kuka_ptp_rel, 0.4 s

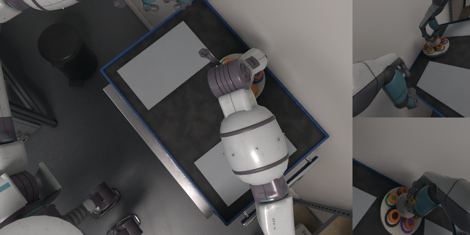R joints 132 20 -84 90 63 -88 72, 838 77 106, 0 1 -100, 100 -6 0, 15, tips 22 41 152, 34 75 155, 8 77 155. L joints 145 66 -95 94 104 -68 -7, 773 376 155, 0 1 -100, -82 58 0, 25, tips 24 -27 133, 25 -90 135, 9 -54 93. Torso joints 336. Base. Camera 486 -25 1042, 10 13 -99, 77 -63 0

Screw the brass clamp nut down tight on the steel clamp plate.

R: PTP_REL {A1 7.02, A2 -11.28, A3 -10.76, A4 -13.79, A5 10.96, A6 -18.09, A7 38.13}
R: GRIP(0.1)
L: PTP_REL {A1 0.06, A2 0.03, A3 0.03, A4 0.01, A5 0.02, A6 -0.05, A7 -0.01}
L: GRIP(24.9)
